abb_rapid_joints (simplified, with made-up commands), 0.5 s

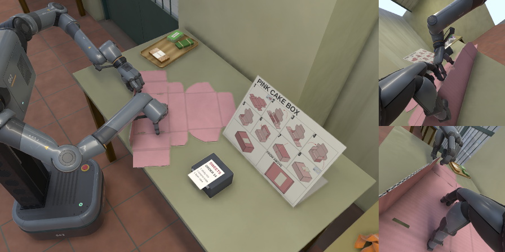R joints 49 31 -43 81 80 -68 -44, 613 -30 15, 3 3 -100, 10 99 3, 96, tips 16 -11 122, 29 102 125, 6 103 123, -18 103 121. L joints 24 72 -48 127 43 -23 22, 524 112 68, 26 -27 -93, -61 70 -37, 32, tips 16 -13 110, 27 -79 110, 6 -44 75, -13 -40 66. Torso joints 580. Base. Camera 655 -959 1107, 7 63 -77, 99 -10 0
T_ROB_R: MoveAbsJ [48.7,31.5,-43.3,80.9,80.2,-67.6,-44.0], v10, fine, tool0;
T_ROB_R: g_MoveTo 96.0;
T_ROB_R: Set_thumb [16.2,-11.0,122.1];
T_ROB_R: Set_index [28.6,101.5,125.0];
T_ROB_R: Set_middle [5.6,103.0,122.9];
T_ROB_R: Set_ring [-17.6,102.8,121.1];
T_ROB_L: MoveAbsJ [23.7,71.9,-48.3,127.1,43.4,-23.4,21.8], v10, fine, tool0;
T_ROB_L: g_MoveTo 31.6;
T_ROB_L: Set_thumb [15.7,-13.4,109.8];
T_ROB_L: Set_index [26.9,-79.1,110.5];
T_ROB_L: Set_middle [5.6,-44.0,75.0];
T_ROB_L: Set_ring [-13.1,-40.4,66.4];
Set_torso [580.5];
Set_base [0.0,0.0,0.0];

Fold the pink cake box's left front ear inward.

T_ROB_R: MoveAbsJ [48.9,30.1,-44.9,77.5,80.2,-68.0,-45.6], v30, fine, tool0;
T_ROB_R: g_MoveTo 93.8;
T_ROB_R: Set_thumb [17.1,-7.3,123.3];
T_ROB_R: Set_index [28.4,101.6,125.5];
T_ROB_R: Set_middle [5.6,102.5,124.8];
T_ROB_R: Set_ring [-18.0,102.8,121.1];
T_ROB_L: MoveAbsJ [15.4,70.3,-43.9,130.4,33.9,-25.7,27.3], v80, fine, tool0;
T_ROB_L: g_MoveTo 31.9;
T_ROB_L: Set_thumb [16.7,-13.4,109.8];
T_ROB_L: Set_index [26.8,-79.1,110.5];
T_ROB_L: Set_middle [5.6,-44.2,75.4];
T_ROB_L: Set_ring [-13.2,-40.5,66.4];
Set_torso [579.3];
